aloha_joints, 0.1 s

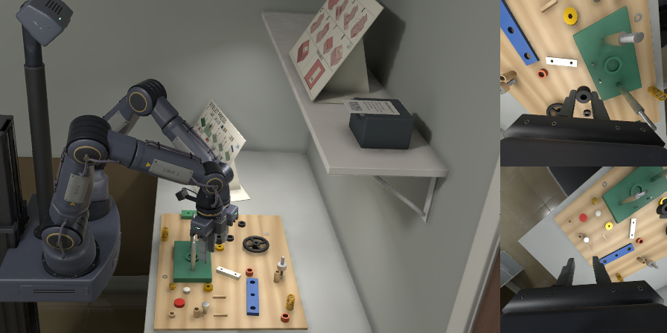R joints 4 16 5 99 -23 67 41, 437 -268 231, 0 0 -100, 51 86 0, 34. L joints -44 55 -21 85 -8 52 95, 488 -19 110, 6 9 -99, -86 51 -1, 28. Torso joints 521. Base. Camera 354 -1588 1190, 12 88 -47, 99 -9 8
[-0.766, 0.953, -0.360, 1.481, -0.145, 0.916, 1.654, 0.26, 0.065, 0.276, 0.084, 1.729, -0.407, 1.174, 0.722, 0.31, 0.521, 0.000, 0.000, 0.000]

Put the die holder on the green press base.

[-0.862, 0.918, -0.369, 1.647, -0.141, 0.824, 1.740, 0.21, 0.065, 0.277, 0.084, 1.729, -0.407, 1.173, 0.722, 0.31, 0.521, 0.000, 0.000, 0.000]
